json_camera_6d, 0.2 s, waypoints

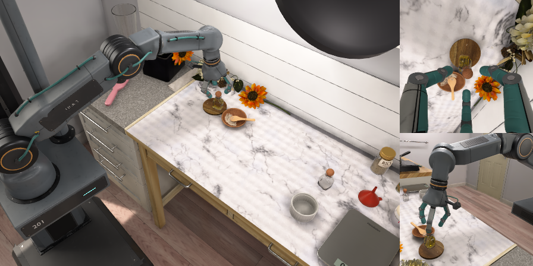R 67 -171 1358, 15 57 81, 73 -61 30, 58, tips 0 -38 147, 32 19 147, -32 19 147. Camera 1002, 0 -67 -74
{"arm": {"position": [0.067, -0.171, 1.358], "rotation": [-0.666, -0.550, 0.503, 0.731, -0.614, 0.297], "gripper": 0.058, "thumb": [0.000, -0.038, 0.147], "index": [0.032, 0.019, 0.147], "middle": [-0.032, 0.019, 0.147]}}

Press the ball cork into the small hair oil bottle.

{"arm": {"position": [0.052, -0.192, 1.318], "rotation": [-0.666, -0.550, 0.504, 0.732, -0.613, 0.298], "gripper": 0.060, "thumb": [0.000, -0.038, 0.147], "index": [0.033, 0.019, 0.147], "middle": [-0.032, 0.019, 0.147]}}
